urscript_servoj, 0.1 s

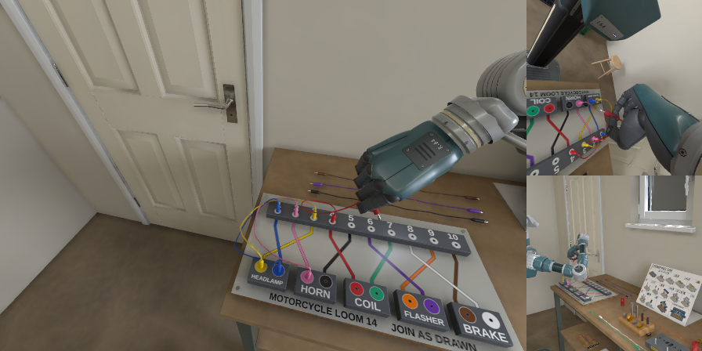R joints 69 46 -37 113 121 -99 -68, 400 -89 1108, 24 25 -94, -71 70 0, 0, tips 19 35 106, 19 55 108, 7 46 62, -10 43 56, -22 42 51. Torso joints 666. Base. Camera 133 16 1391, 70 18 -69, 24 -97 0
servoj([1.2031, 0.7983, -0.6472, 1.9717, 2.1137, -1.7308, -1.1893])
rq_move(255)
set_thumb([0.019, 0.035, 0.106])
set_index([0.019, 0.055, 0.108])
set_middle([0.007, 0.046, 0.062])
set_ring([-0.010, 0.043, 0.056])
set_little([-0.022, 0.042, 0.051])
set_torso([0.666])
set_base([0.000, 0.000, 0.0000])

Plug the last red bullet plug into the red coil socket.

servoj([1.0877, 0.8436, -0.5797, 2.0211, 2.1351, -1.7123, -1.3902])
set_thumb([0.020, 0.041, 0.104])
set_index([0.020, 0.049, 0.105])
set_ring([-0.010, 0.042, 0.056])
set_little([-0.021, 0.041, 0.051])
set_base([0.000, 0.000, 0.0001])
